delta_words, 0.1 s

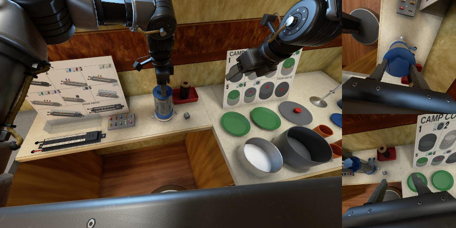R 232 284 371, -14 88 45, 95 0 31, 66. L -36 396 420, 0 100 0, -16 0 99, 62. Base. Head -5 54. Camera 593, 0 81 58, 100 0 0

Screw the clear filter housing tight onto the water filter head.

R right 0 L up 1 ccw 4 B500500500
